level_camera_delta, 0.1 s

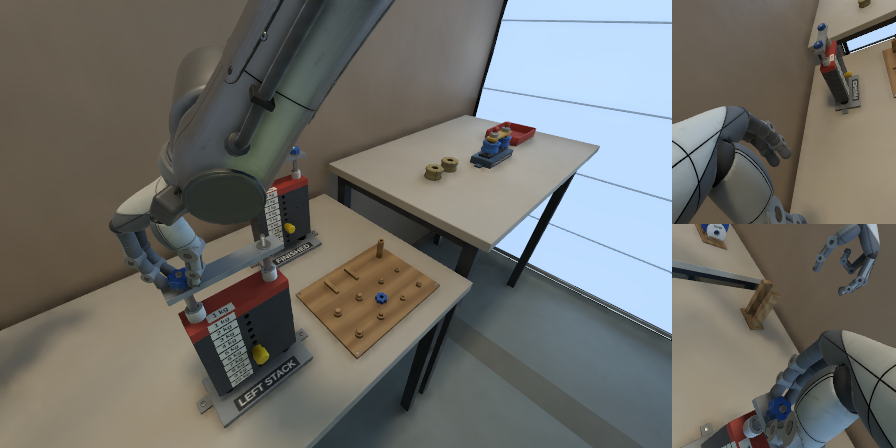R -202 268 258, 0 100 0, -98 0 20, 23, tips 15 28 134, 26 67 136, 7 68 136, -11 46 60. L -499 199 306, 1 100 -1, -24 0 -97, 62, tips 12 -12 134, 26 -90 135, 7 -90 135, -11 -43 71. Base. Head -11 36. Camera 572, 0 59 81, 100 0 0

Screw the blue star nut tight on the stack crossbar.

R500501498500477499499t500501500i500501500m500500499r500500501 L500500500500500500499t499500500i500500500m500499500r500500500
